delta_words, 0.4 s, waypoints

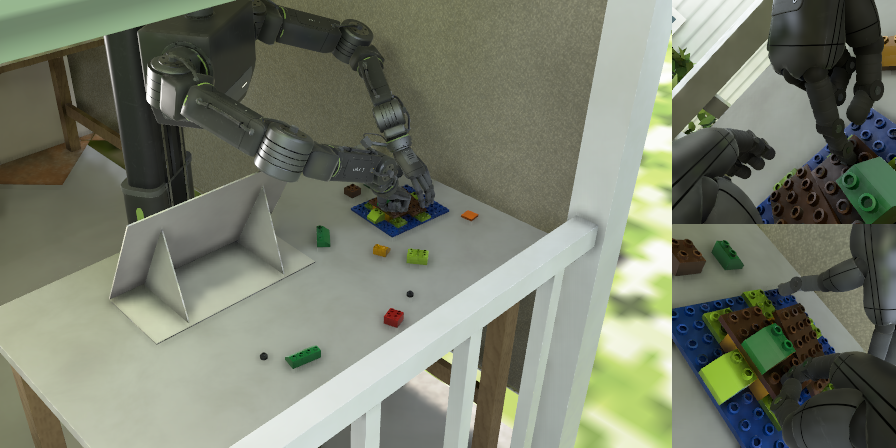R 122 1034 1612, -5 100 -7, 57 9 82, 0, tips 28 65 79, 25 92 102, 5 34 54, -8 32 50, -18 31 46. L 175 1025 1708, -1 100 2, -61 -3 79, 81, tips 13 21 97, 18 -100 97, 4 -101 99, -11 -101 96, -22 -93 82. Base. Camera 1077, 0 55 84, 100 0 0

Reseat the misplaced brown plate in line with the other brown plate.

R left 5 down 17 near 1 tipnear 3 ccw 1 tipleft 2t500500500i502490503m500500500r500500501l500500500 L down 3 tipnear 1t500500500i500501500m500500500r500501501l498494496 B500501500
